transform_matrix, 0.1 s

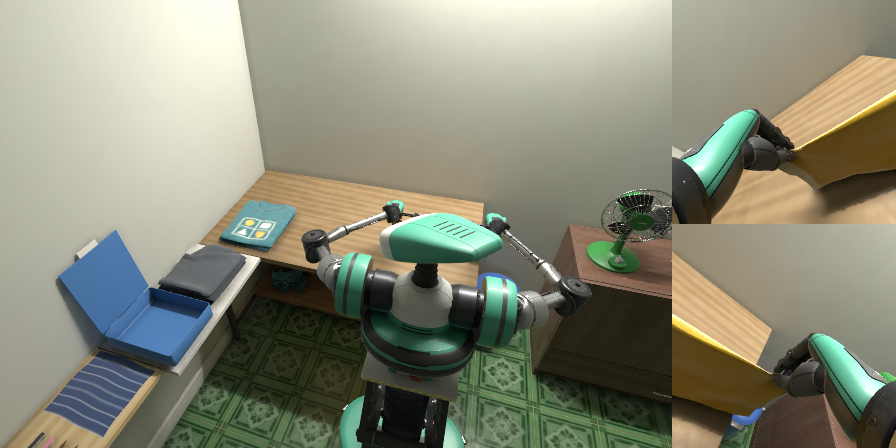R 664 -223 166, 37 -1 -93, 93 -1 37, 0, tips 15 39 125, 23 53 126, 5 52 126, -13 47 121, -28 49 109. L 664 157 164, 36 1 -93, -93 -1 -36, 0, tips 14 -40 126, 22 -52 126, 4 -52 126, -12 -47 121, -28 -49 109. Base. Camera -763 -4 1238, 75 24 -61, 28 -96 -3
right matrix: 0.011 0.928 0.372 0.664 1.000 -0.006 -0.014 -0.223 -0.011 0.372 -0.928 0.166; gripper: 0.000; thumb: 0.015 0.039 0.125; index: 0.023 0.053 0.126; middle: 0.005 0.052 0.126; ring: -0.013 0.047 0.121; little: -0.028 0.049 0.109
left matrix: 0.012 -0.933 0.359 0.664 -1.000 -0.011 0.005 0.157 -0.001 -0.359 -0.933 0.164; gripper: 0.000; thumb: 0.014 -0.040 0.126; index: 0.022 -0.052 0.126; middle: 0.004 -0.052 0.126; ring: -0.012 -0.047 0.121; little: -0.028 -0.049 0.109
base: 0.000 0.000 0.000

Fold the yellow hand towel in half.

right matrix: 0.011 0.928 0.372 0.663 1.000 -0.006 -0.015 -0.223 -0.012 0.372 -0.928 0.166; thumb: 0.020 0.076 0.106; index: 0.019 0.031 0.116; middle: 0.005 0.040 0.120
left matrix: 0.012 -0.933 0.360 0.663 -1.000 -0.011 0.005 0.157 -0.001 -0.360 -0.933 0.164; thumb: 0.020 -0.079 0.105; index: 0.019 -0.029 0.115; middle: 0.005 -0.040 0.120; ring: -0.012 -0.047 0.122; little: -0.028 -0.050 0.109
